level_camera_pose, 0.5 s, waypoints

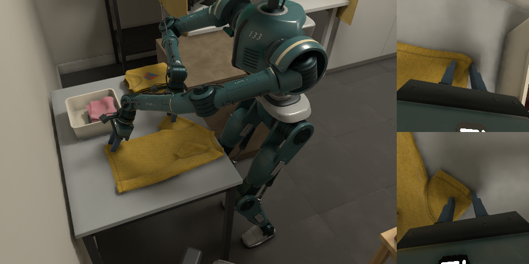R -116 973 1149, -16 98 -6, -38 -1 92, 39. L -334 969 971, -44 88 -16, -37 -2 93, 33. Base. Camera 988, 0 68 73, 100 0 0
R471743537484598494462499592039 L417742493456588484463498593033 B500500500

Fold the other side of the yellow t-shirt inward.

R471744537485599494462500592032 L416744492456588484463498593027
